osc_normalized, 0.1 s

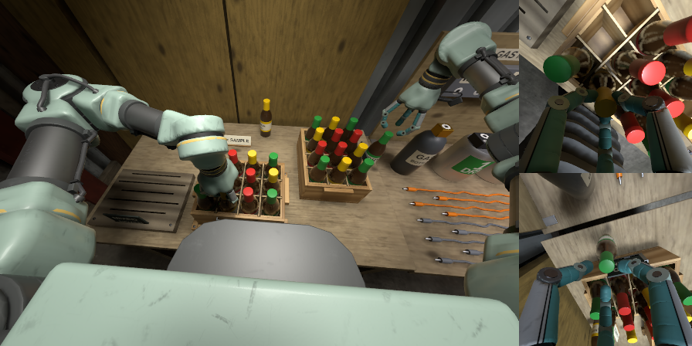R 610 -432 225, 0 0 -100, -70 71 0, 42, tips 0 -29 146, 25 14 147, -25 15 147. L 331 121 187, 12 2 -99, 97 -23 11, 20, tips 0 18 145, 18 -10 145, -13 -8 144. Base. Camera 99 4 628, 57 4 -82, 7 -100 0

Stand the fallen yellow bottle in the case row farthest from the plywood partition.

[0.000, 0.000, 0.000, 0.000, 0.000, 0.000, 0.41, 0.000, 0.000, 0.000, 0.000, 0.000, 0.000, 0.000, 0.000, 0.000, 0.000, -0.002, -0.035, 0.000, 0.000, 0.000, 0.91, -0.006, 0.081, 0.047, 0.100, -0.078, 0.100, -0.044, -0.025, 0.028, 0.000, 0.000, 0.000]
